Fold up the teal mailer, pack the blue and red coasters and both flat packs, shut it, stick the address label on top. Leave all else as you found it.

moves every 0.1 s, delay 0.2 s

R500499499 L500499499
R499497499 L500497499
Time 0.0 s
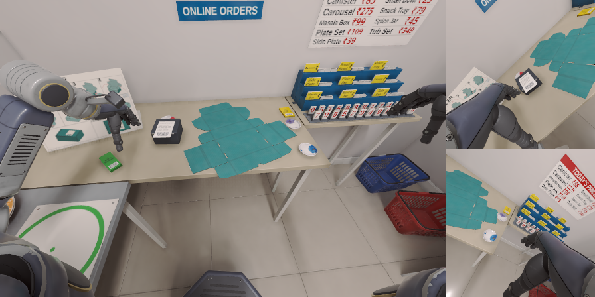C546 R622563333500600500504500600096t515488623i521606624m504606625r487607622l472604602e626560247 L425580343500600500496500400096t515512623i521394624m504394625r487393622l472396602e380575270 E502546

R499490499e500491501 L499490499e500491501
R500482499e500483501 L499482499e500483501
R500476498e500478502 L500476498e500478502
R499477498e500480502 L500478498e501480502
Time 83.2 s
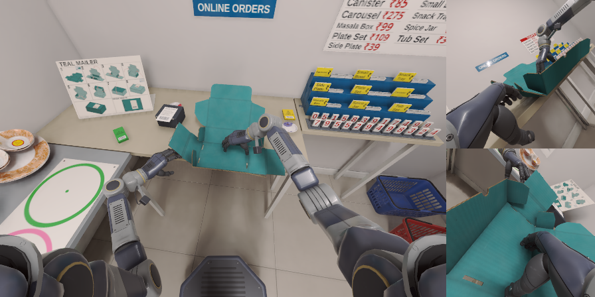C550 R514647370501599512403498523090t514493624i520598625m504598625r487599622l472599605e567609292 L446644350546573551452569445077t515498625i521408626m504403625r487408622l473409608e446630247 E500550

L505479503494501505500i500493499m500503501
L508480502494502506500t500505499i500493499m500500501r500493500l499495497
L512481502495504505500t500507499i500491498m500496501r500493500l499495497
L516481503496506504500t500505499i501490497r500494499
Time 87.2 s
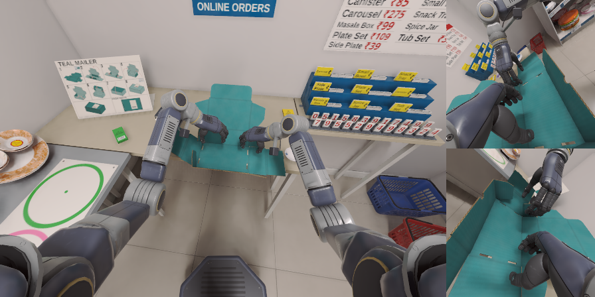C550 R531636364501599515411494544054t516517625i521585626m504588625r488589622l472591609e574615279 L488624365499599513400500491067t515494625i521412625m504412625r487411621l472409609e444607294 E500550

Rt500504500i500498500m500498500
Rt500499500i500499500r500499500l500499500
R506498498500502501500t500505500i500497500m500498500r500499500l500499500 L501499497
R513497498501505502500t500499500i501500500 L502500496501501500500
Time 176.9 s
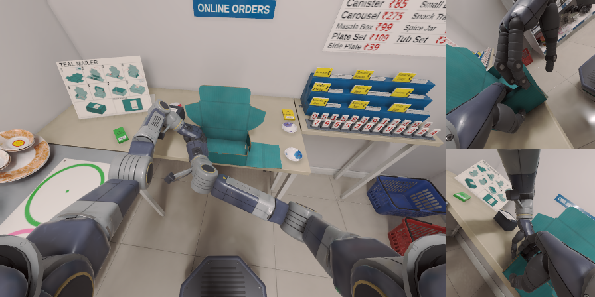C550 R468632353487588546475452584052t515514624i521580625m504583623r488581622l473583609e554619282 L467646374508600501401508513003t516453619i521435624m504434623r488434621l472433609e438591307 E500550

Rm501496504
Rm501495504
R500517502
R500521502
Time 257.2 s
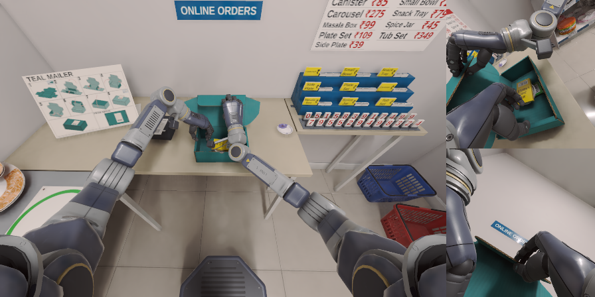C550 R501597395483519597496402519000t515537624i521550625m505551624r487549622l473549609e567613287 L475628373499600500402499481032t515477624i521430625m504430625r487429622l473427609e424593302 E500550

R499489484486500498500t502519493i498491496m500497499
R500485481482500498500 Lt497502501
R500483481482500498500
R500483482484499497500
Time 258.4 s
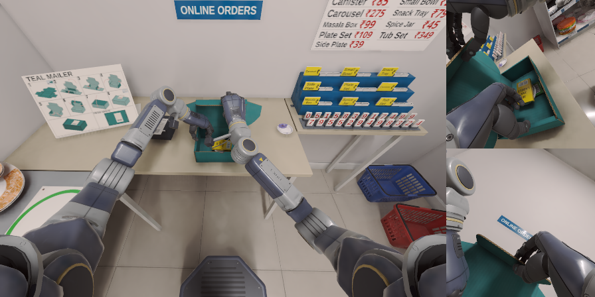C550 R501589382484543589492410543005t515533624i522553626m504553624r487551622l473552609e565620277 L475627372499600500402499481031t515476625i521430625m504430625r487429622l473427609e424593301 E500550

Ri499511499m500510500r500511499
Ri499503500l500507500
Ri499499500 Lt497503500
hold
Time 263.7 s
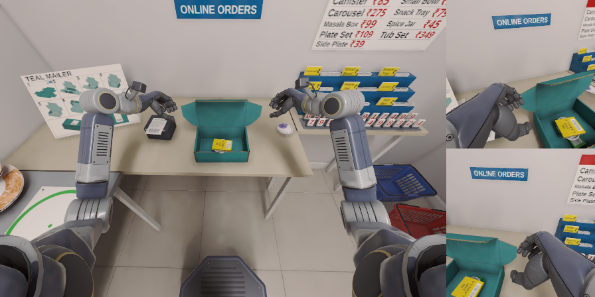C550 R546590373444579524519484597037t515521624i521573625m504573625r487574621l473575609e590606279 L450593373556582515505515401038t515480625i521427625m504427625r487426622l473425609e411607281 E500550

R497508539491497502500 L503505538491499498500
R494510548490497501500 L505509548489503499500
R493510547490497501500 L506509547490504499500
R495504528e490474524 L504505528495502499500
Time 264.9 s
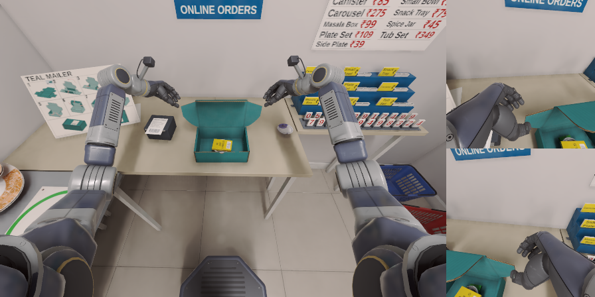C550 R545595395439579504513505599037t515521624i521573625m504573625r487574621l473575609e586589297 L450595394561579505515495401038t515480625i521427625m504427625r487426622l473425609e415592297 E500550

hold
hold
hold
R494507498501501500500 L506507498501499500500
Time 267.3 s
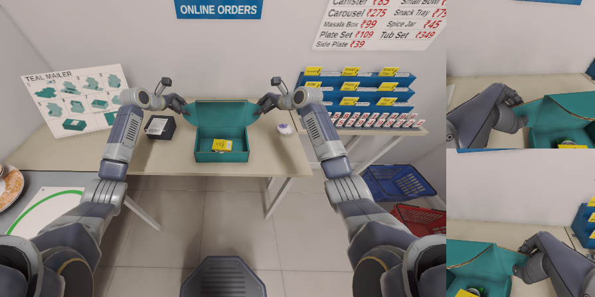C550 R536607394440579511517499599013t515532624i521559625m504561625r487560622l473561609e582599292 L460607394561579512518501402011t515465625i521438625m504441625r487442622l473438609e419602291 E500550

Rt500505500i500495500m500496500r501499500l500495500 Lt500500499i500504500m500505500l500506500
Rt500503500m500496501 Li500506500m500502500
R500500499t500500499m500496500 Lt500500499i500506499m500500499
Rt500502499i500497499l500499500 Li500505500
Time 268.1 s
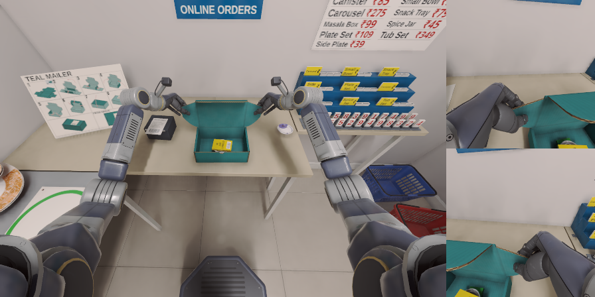C550 R536607394440579511517499599000t515537624i521551626m504554625r488556622l472552609e582599292 L460607394561579512518501402001t515463624i521448626m504446625r487444621l473448610e419602291 E500550

R499501490501515500500i499488495 L501501490501485500500t502484494i500507497m501508497r500503499l500501500
R498502488502518500500t501517494r500497499 L502501487502482500500
R498502487502518501500 L503502487501482500500r500502499
R496503488501518501500e493513491 L504502489501482499500m500508496r500503499
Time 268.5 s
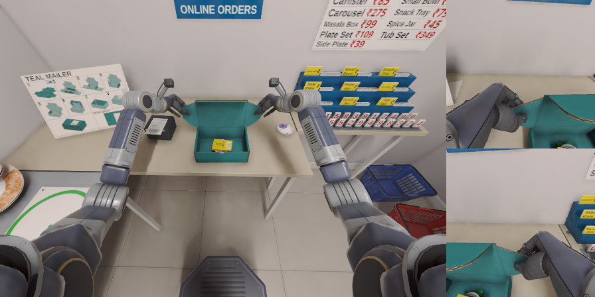C550 R536607392441579519528498596000t515540624i522552626m504554625r488556622l473549609e582602290 L460608392559578520530502404000t515461624i521448624m505447626r488444621l473450610e420606288 E500550

R495503489501518501500e491510494 L505502490502482498500
R494503489502518501500e488511495 L506502489502482499500
R493503489502519501500 L507503489502482499500
R492503489502519501500 L507503489502482498500
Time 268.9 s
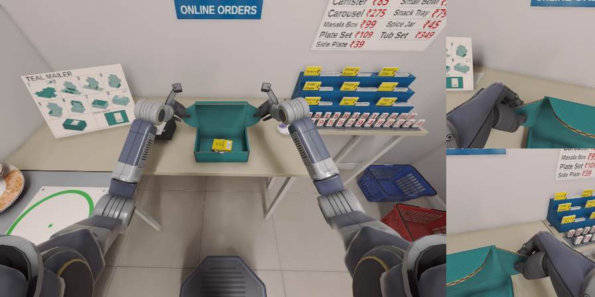C550 R535608389447578534550496586000t515539624i522551626m504554625r487557622l473549609e578609286 L460608389553577536552504415000t515461624i521448624m504447626r487444622l473450610e424612284 E500550

R492503490502518501500 L508503490501482498500
R489503491501517502500 L510503491500483499500
R487503491500516502500 L513502492500484499500
R485503492500515501500 L515502493500485499500
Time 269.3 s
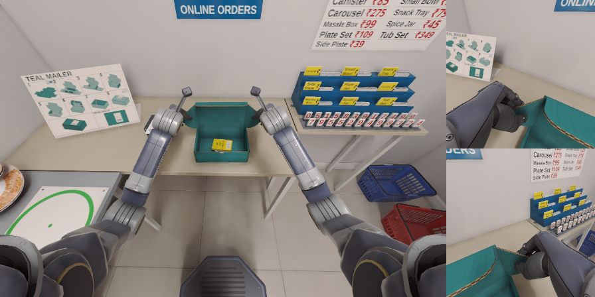C550 R533608385458575551573494569000t515540624i522551626m504554625r487557622l473549609e572613284 L462608385542575552574506433000t515461624i521448625m504447626r487445621l473450610e431616282 E500550

R484503493500514501500 L516502493500486498500
R484504494502511503500 L515503494501490497500
R485505494504506503500 L514505494504494497500
R486506492505504503500 L514506492506496497500e504504494
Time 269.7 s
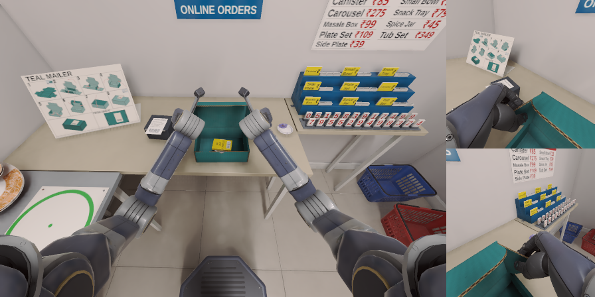C550 R529608382472574562589495546000t516541624i522554626m504554625r488554621l473549609e564612287 L467608381528573562589504455000t516460624i521446625m504448625r488447621l473450610e438615284 E500550

R487508491507503502500t500515494m500498500 L513508491507497498500
R490511490512502501500e501512483 L509511490511498500500t498486495i499509497m500505498
R494513488516501499500 L507514488515499501500
R496515487517501498500t498516494i497483494m500501500 L506515487517499501500
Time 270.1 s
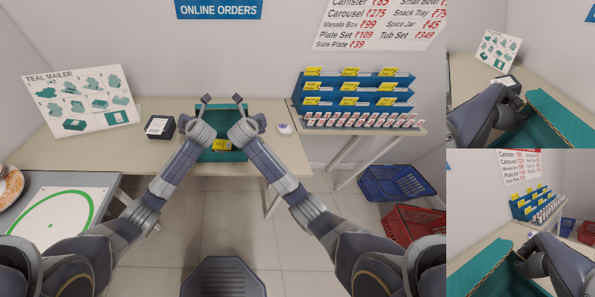C550 R525610379475568569593496538000t517541624i522555627m504552624r488553621l473549609e561615285 L471610379524567570593504464000t518460624i522445626m504449625r488447621l473450610e440618281 E500550

R496515487518501499500 L505516487518500501500
R497517488518499499500 L503518489518501502500
R499519489518497498500t499514494i500484494m500498499 L502519490517502502500
R500519490518497498500 L501520490517503502500t497486495i499512496
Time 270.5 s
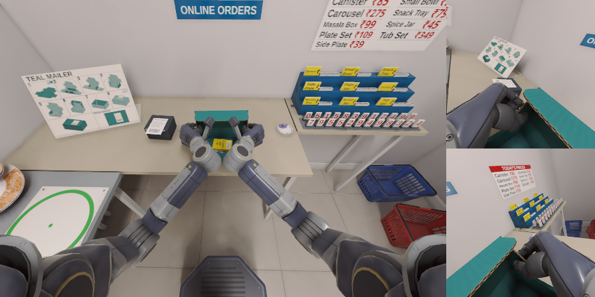C550 R524614374479546586594485530000t516541624i520555627m504553625r488553621l473549609e562623272 L471614374520545587595515471000t518460624i521444626m504449625r488447621l473450610e439625267 E500550

R499518491516497499500 L501519491516504502500
R497511494510497499500 L502513495510503501500
R497505497 L503506498
Rt498515494 Lt497486494i499510496m501505497
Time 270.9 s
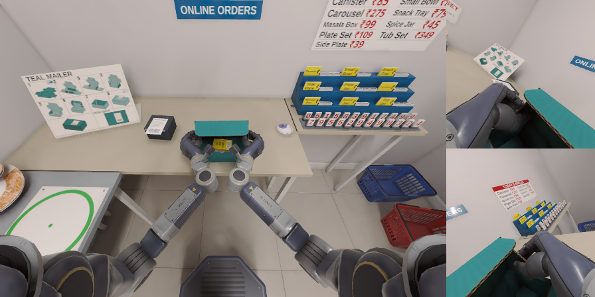C550 R525621370478522595593476527000t516540624i521555627m504552624r488553621l473549609e563627258 L471620370521521596593525474000t517460624i521445626m504450625r488447621l473450610e439629254 E500550

hold
Rt498518493i498480492m500498499
R499500501t499525489i498477490m500496498r500499500 Lt496486494i500512495l500501499
R500500502500497500500t499520492i496482493m500497499
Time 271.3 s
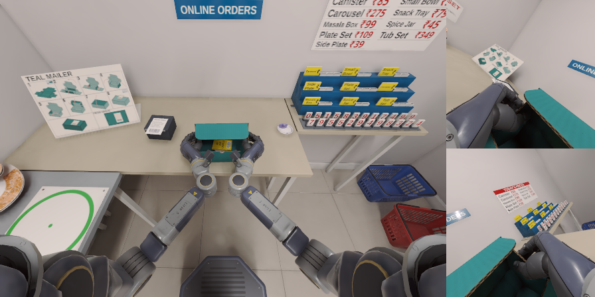C550 R525622370477519596593474527000t516540624i521555627m504552624r488553621l473549609e563628257 L471621369521518596593525475000t517460624i521445626m504449625r488447621l473450610e439629252 E500550

R500500502t497507497i496493497m500501500 Li499510496
Rt499499500i499501500m500502501r500502500l500501500
Rt499498500i500503500m500504501r500503500l500503500 Lt496486495i499512496l499499500
Rt499497500i500503500m500505501r500505500l500504500
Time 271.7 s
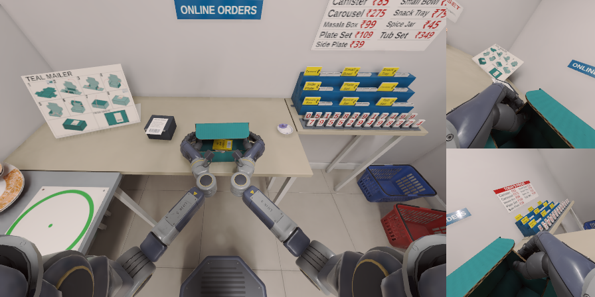C550 R526622370475518595592475529000t517539625i522555627m504551623r488552621l473549609e563628256 L471621369521518596593525475000t517460624i521445625m504449625r488447621l473451609e439629253 E500550

Rt500496500i500504500m500505500r500505500l500505500
Rt499489500i500512499m500512500r500509500l499517500
Ri499514499m500511501r500510501l500515500
Ri499508498
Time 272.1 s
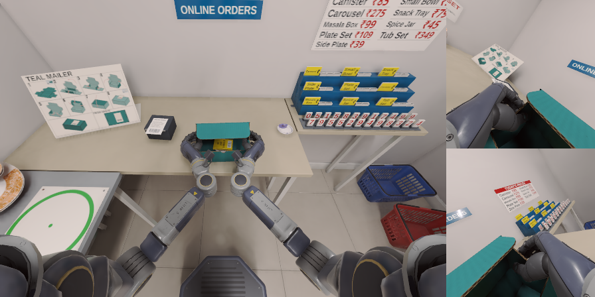C550 R525622370475519595592475530009t516535625i522561627m504557624r488558621l473555609e563628256 L471621369522518596593525474000t517461624i521445626m504449625r488447621l473450609e439629253 E500550

R501499499i499499499l500505500
Rr500502500
Ri500497500
R501499497499500499500
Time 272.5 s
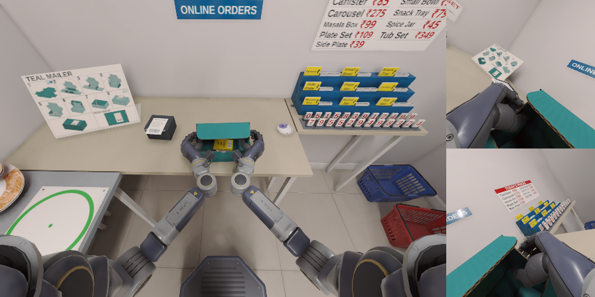C550 R525622371475519595592474530027t515527624i521571625m504567625r488567621l473569609e563628256 L471621369522518596593525474000t516461624i521446626m504450625r488447621l472450609e439629253 E500550

R504496487497496496500 Lt495486494i499511495m500504498
R507492476494492493500t500496500i500503500m500504500r500504500l500504500
R509488473493490492500t500488500i500512500m500512500r500512500l500512500
R510487477493489491500t500480500i500519500m500515500r500519500l500519499
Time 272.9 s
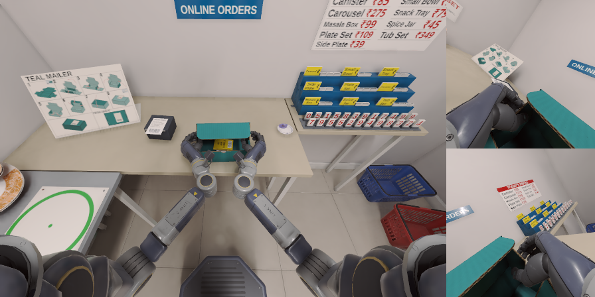C550 R526621367471524593589472535026t515526625i521568625m504567625r488568621l472570609e562629251 L471621369522518596593525474000t516461624i522446625m504450625r488447621l472450609e439629252 E500550

R512488486493490491500t500475500i500524500m500520501r500517501l500520497
R514489493492490491500t500480500i500518500m500520500r500517500l500515496
R515489497492490491500i500510499r500513500
R514489497492489492500m500507499l500504498
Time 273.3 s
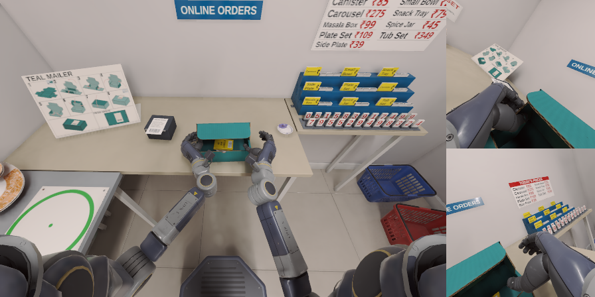C550 R531616359461538584579466551073t515502625i521592626m504588626r488589622l472593608e548630230 L472621370522518596593525474000t516461624i522446625m504450625r488447621l472450609e440629253 E500550

R513489496491489491500l500501500
R512489496490488491500i500501500
R508488498490488491500l500501500
R503486499490489490500
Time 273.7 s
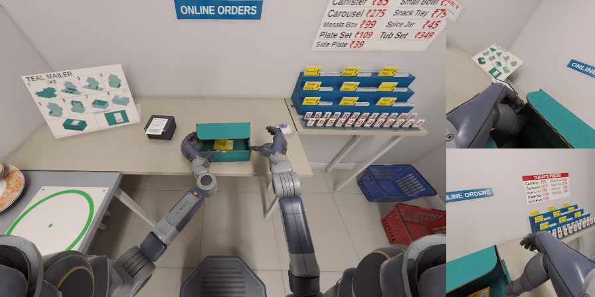C550 R537612357455554571565465568088t515495625i521598625m504598625r488599622l472599605e549630232 L471621369522518596593525474000t516461624i522446625m504450625r488447621l472450609e439629253 E500550

R496484501489490489500
R488482503489490489500
R485481505490491489500
R485482505490491489500
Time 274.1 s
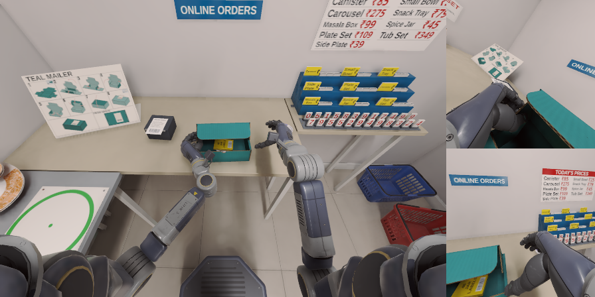C550 R538607356454569556549468581088t515495625i521599625m504598625r488599622l472599605e560630246 L471621369522518596593525474000t516461624i522446625m504450625r488447621l472450609e439629253 E500550

R484482504489491489500
R484481504489492488500i500498500m500499500l500499501 Lt494485494i499510496
R483482505490492488500t500504500i500496500m500496500r500496500l500497501
R481484506490491489500i500496500
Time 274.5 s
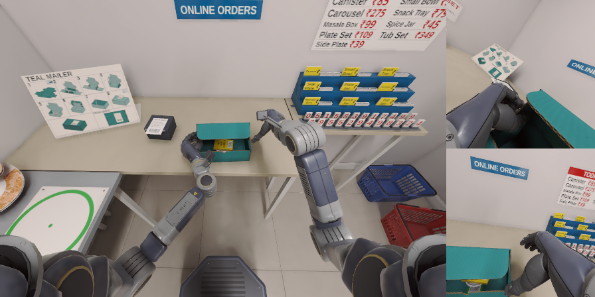C550 R530599358462586535530476592088t515495625i521599625m504598625r488599622l472599605e573621270 L471621369522518596593525474000t516461624i522446625m504450625r488447621l472450609e439629253 E500550

R476489507490492489500t500502500i500499500m501500500
R469495508490493488500t500506501i500496501m500498500
R465499509490493488500t500499500i500499500m500499500
R465500510490493488500t500505500i500496500m500498500
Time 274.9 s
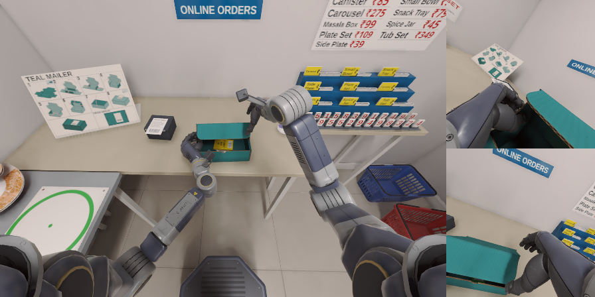C550 R521593361475595516514487598081t515499625i521595625m504596625r488596622l472596606e574606291 L471621369522518596593525474000t516461624i522446625m504450625r488447621l472450609e439629252 E500550

R465500510490493488500t500510500i500494500m500497500e474466528
R465499509490493488500t500514501i500492501m500496500r500493500l500497502
R473509506493494490500t500500499i500496500m500495500l500492503
R484525503497496495500t500497499i500498500m500495500r500496500
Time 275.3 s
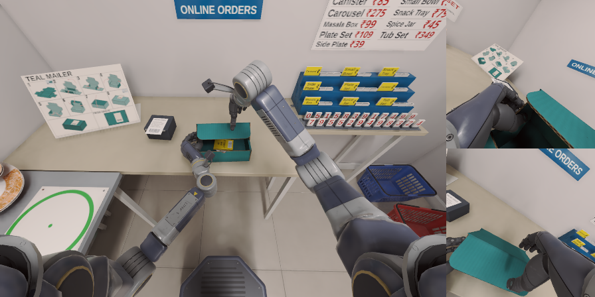C550 R506594365493600498502502600068t515507625i521588626m504592625r488595622l472596606e564591305 L472621369522518596593525474000t516461624i522446625m504450625r488447621l472450609e439629252 E500550

R495528500500499498500t500497499i500500499m500495500r500496500
R500518498503500500500t500502500i500499500m500499500
R501511497505500501500t500514499i500493499m500496499
R501509496505500500500t500503500i500498500m500499500
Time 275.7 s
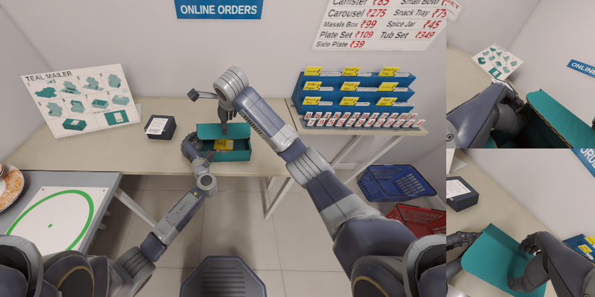C550 R500603365501600493498507600063t515508625i521585625m504586625r488588622l473588609e557589307 L472621369522518596593525474000t516461624i522446625m504450625r488447621l472450609e439629252 E500550

R500506497503500500500t500498500i500502500
Rt500493500
Ri500503500
Rt500496499
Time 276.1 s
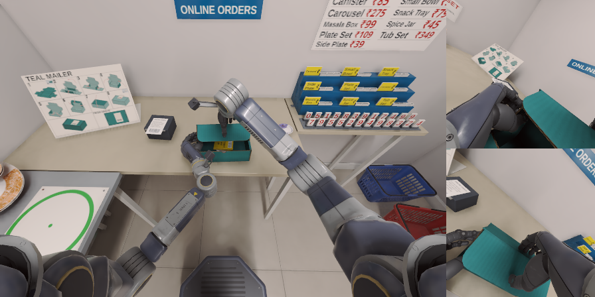C550 R500605365501600499498501600057t515512625i521583625m504585625r488586622l473588609e559593304 L472621369522518596593525474000t516461624i522446625m504450625r488447621l472450609e439629252 E500550

Rt500499500
Rt500501500i500499500
Rm500499500 L498501500500499500500t495486494
L497501500t497493497i499505498m500502499
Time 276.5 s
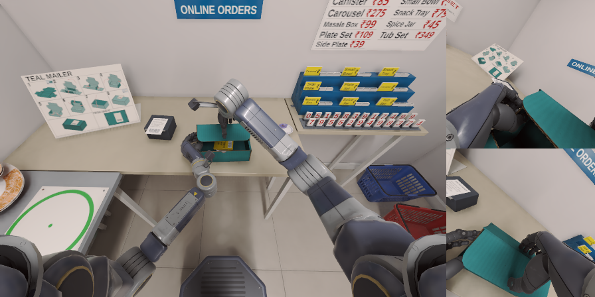C550 R500606365501600499498501600064t515507624i521586625m504586625r488586622l473588609e559594304 L472621369522518596593525474000t516461624i522446625m504450625r488447621l472450609e439629252 E500550

Rt500502500 Lt500499500i500499500m500499500
Ri500499500 Lt500501500i500498500m500498500r500498500l500498500
Lt499502500i500496500m500496500r500496500l500497500
Ri500498500 Lt499503499i500496500m500495500r500495500l500495500
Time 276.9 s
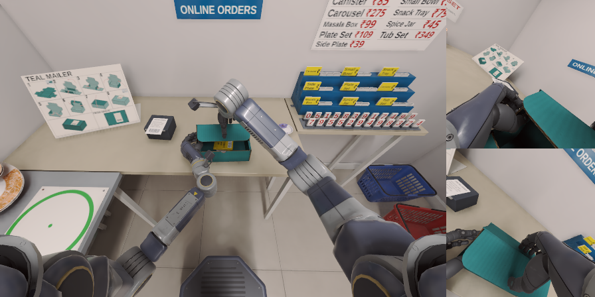C550 R500606365500600499498501600063t515508624i521586625m504585625r488586622l473588609e559594304 L471622369521518596593525474001t517463625i521446625m504450625r488447621l472450609e439629252 E500550

Lt499507499i500491500m500489500r500491501l498488500
Rt500502500 Lt498511499i500490500m500487500r500490501l499487501
Lt499509500m500490501r500492501
Lt499503501r500495500l500492500
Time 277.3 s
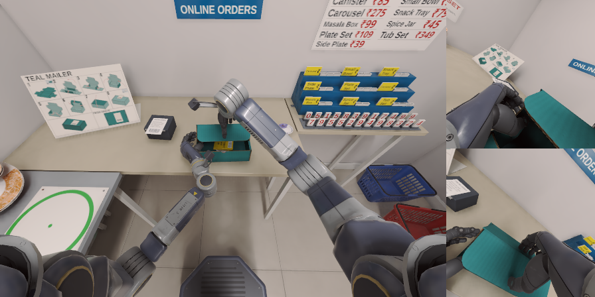C550 R500606365501600499498501600062t515508624i521585625m504585625r488586622l473588609e559594304 L471622369521519596593525475011t516467624i521440625m504443624r488441621l472444609e439629252 E500550

Rt500503500 Ll501495500
L499496491498503503500t500498500m500499500
Ri501499500 L496492480495507506500
L493489474494509507500t500502500i500497501m500497500r500497500l500497500
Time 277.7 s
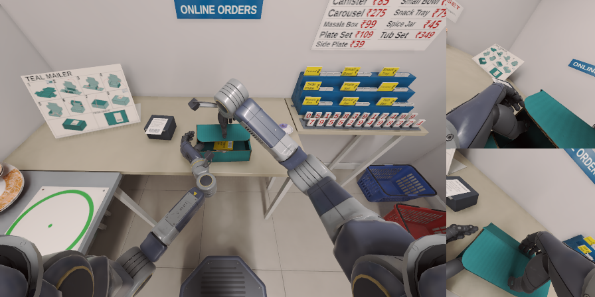C550 R500606365501600499498501600062t515508624i521585625m504585625r488586622l473588609e559594304 L471622369521519596593525475027t515475625i521433625m504433625r487432621l472431609e439629252 E500550

L492488474493510508500
L490489481492510508500t500502500i500498500r500498500
Rt499502500i500498500 L487489490491510508500
R500501499502500500500t500505500i499497500m500499500r500493500l500494500 L485489495491511509500
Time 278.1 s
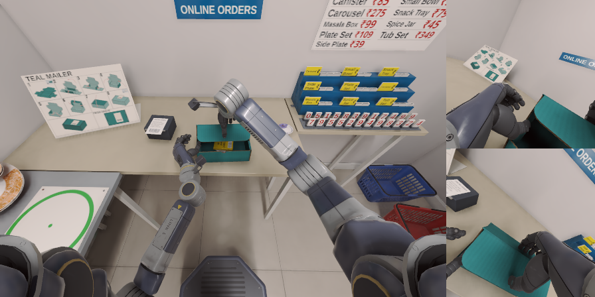C550 R500606365500600499498501600060t515510624i522585625m504585625r488586622l473588609e559594304 L468618358532532589585532458031t515476625i521430626m504431625r487430621l473428609e445630234 E500550

R500502498503500500500t500508500i499495500m500498500 L485488496491511509500
R501504497507500500500 L486488495491511509500
R501507495512500500500t500507500i500495500m500497500r500499499l500498500 L488489495491512509500
R501509494516500501500i500495500m500497500r500499499l500497500e514519484 L488490496490512509500
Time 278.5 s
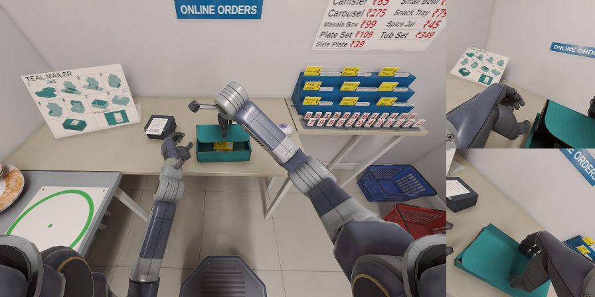C550 R500606365501600501498499600057t515512624i521584625m504585625r488581622l473582609e559594304 L462614356539546579575535443031t515476625i521430625m504430625r487429621l473428609e449630228 E500550

R501510494517500501500t500506500m500497500r500499500 L489490497490511509500
R501510494517500500500t500506499i500495500m500497500l500497500 L490491497490510509500
R501511495518500500500t500505499m500497500 L489493497489510510500
R501511496518500501500t500505499i500495500r500499500l500498500 L490494498489509511500
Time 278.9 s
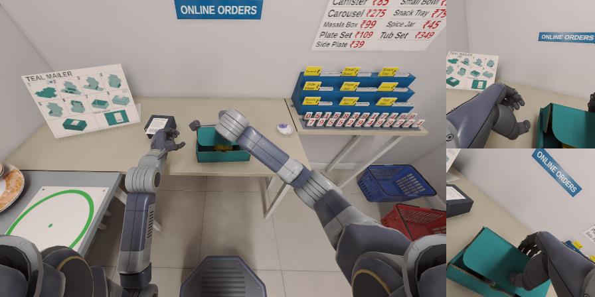C550 R500610364500596526498474596049t515517625i521581625m504582625r488580621l473579609e565602297 L456610354544564562557534425031t515476625i521430625m504430625r487429621l473428609e446630236 E500550

R501510497518500501500m500497500l500498500 L490494498489508511500
R501510497517500500500t500503500i500497500m500498500e508517477 L490495499489509510500
R500511497517500500500t500501500i500498500m500499500e507515478 L490495499490509510500
R500510498516500501500i500499500e505514478 L489495499490508511500
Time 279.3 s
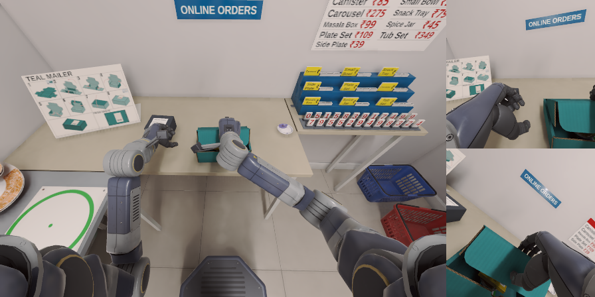C550 R500614363499586551498449586045t515519624i521578626m504579625r488579622l473576609e569612287 L451608353540580544540528413031t515476625i521430625m504430625r487429621l473428609e438629249 E500550

R500510497513500501500t500499500i500501500m500501500l500501500e503511479 L490494498489508511500e475485530
R501509497512500500500e502509482 L493495498491507508500
R501509497511500500500 L496498499
R501510496509500500500l500501500
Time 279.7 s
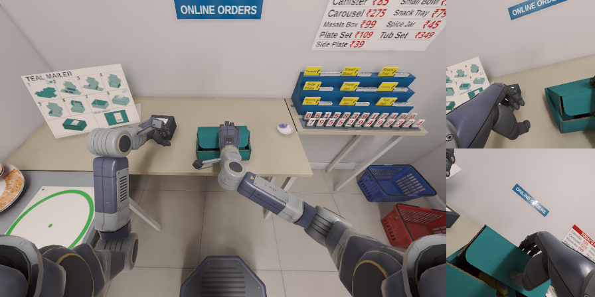C550 R500617363499572569498431572045t515519624i521579626m504579625r488579622l473576609e571618277 L446606352531592526525518405031t515476625i521430625m504430625r487429621l473428609e428625263 E500550

R501510496507500500500t500499500
R500510495505500500500t500489500i500508500m500507500r500507500l500510500
R500509495t500487501i500509500r500508500l500510500
R501506497497500501500t500487500i500507499m500506499r500507500
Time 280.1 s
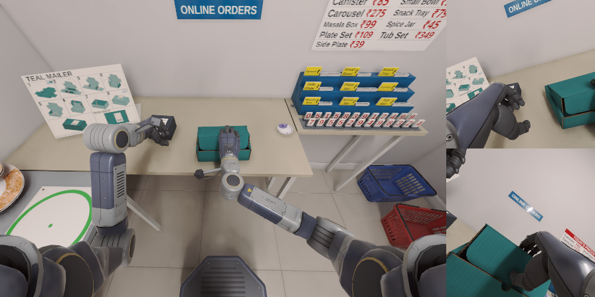C550 R500620362499564577498423564046t515519624i521580626m504580625r488579622l473577609e572621271 L446606351530593523523517404031t515476625i521430625m504430625r487429621l473428609e426623265 E500550

R501501498489500500500t500495500i500502500m500503500l500502500
R500497498484501499500t500501500i499499500
R500497498482500500500
R499497498482500500500i499497500m500498500r500498500
